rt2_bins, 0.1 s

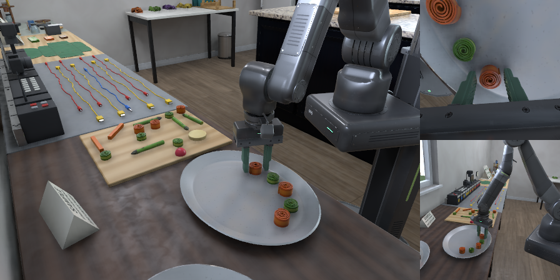R 429 174 27, 0 0 -100, 100 -1 0, 42. Camera 631 793 461, -12 -87 -49, -99 15 -2

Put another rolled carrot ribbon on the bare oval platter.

0 128 128 131 128 128 128 158
